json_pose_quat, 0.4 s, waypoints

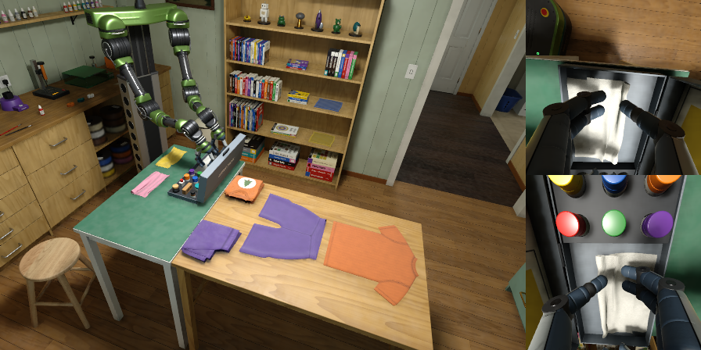R 709 -161 867, 5 2 -100, -92 -39 -5, 19, tips 0 -17 143, 12 19 145, -12 19 145. L 656 1 867, 5 2 -100, 95 32 5, 18, tips 0 17 143, 12 -18 145, -12 -19 145. Base. Camera 1856 -1167 1895, -48 66 -58, 78 62 6
{"right": {"position": [0.709, -0.161, 0.867], "rotation": [0.022, -0.835, 0.550, -0.014], "gripper": 0.019, "thumb": [0.000, -0.017, 0.143], "index": [0.012, 0.019, 0.145], "middle": [-0.012, 0.019, 0.145]}, "left": {"position": [0.656, 0.001, 0.867], "rotation": [0.013, 0.582, 0.813, 0.023], "gripper": 0.018, "thumb": [0.000, 0.017, 0.143], "index": [0.012, -0.018, 0.145], "middle": [-0.012, -0.019, 0.145]}, "base": [0.000, 0.000, 0.000]}

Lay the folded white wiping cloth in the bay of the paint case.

{"right": {"position": [0.729, -0.154, 0.836], "rotation": [-0.005, -0.835, 0.550, 0.003], "gripper": 0.032, "thumb": [0.000, -0.025, 0.145], "index": [0.012, 0.024, 0.146], "middle": [-0.012, 0.023, 0.146]}, "left": {"position": [0.680, 0.006, 0.837], "rotation": [-0.003, 0.587, 0.810, -0.005], "gripper": 0.032, "thumb": [0.000, 0.026, 0.145], "index": [0.012, -0.025, 0.147], "middle": [-0.012, -0.024, 0.147]}}
